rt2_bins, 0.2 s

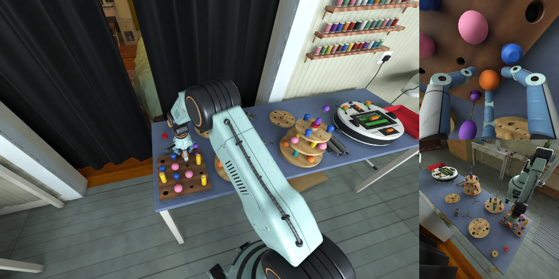R 570 8 34, 0 -1 -100, 97 -26 0, 49, tips 0 -33 147, 28 16 146, -28 16 146. Base. Camera 40 170 745, 58 -34 -74, -51 -86 0

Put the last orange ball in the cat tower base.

0 128 128 128 128 128 128 182 128 130 128 127 127 128 130 127 128 128 128 128
